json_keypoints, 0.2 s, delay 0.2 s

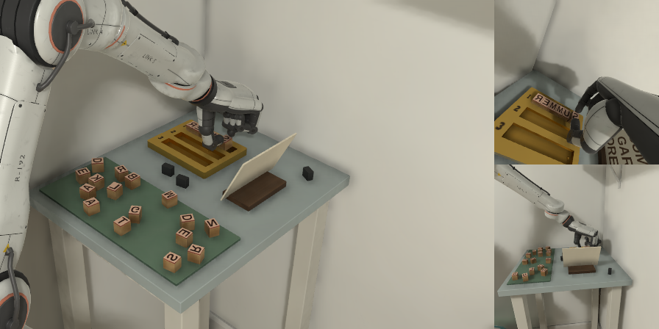R 762 50 34, 15 0 -99, 96 -24 15, 7, tips 25 47 155, 25 86 157, 9 64 89, -14 61 79, -31 59 72. Camera -270 -539 769, 74 38 -55, 49 -87 6
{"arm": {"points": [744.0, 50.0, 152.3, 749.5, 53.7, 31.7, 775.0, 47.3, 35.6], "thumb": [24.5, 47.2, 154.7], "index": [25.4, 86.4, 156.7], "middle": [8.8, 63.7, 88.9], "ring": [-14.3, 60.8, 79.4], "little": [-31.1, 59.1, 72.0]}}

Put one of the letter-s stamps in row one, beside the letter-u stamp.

{"arm": {"points": [753.7, 51.3, 146.6, 754.9, 55.0, 26.3, 774.2, 50.2, 28.0], "thumb": [24.8, 52.2, 152.7], "index": [26.2, 81.5, 154.6], "middle": [8.8, 63.7, 88.8], "ring": [-14.8, 60.6, 79.8], "little": [-30.4, 59.1, 72.0]}}
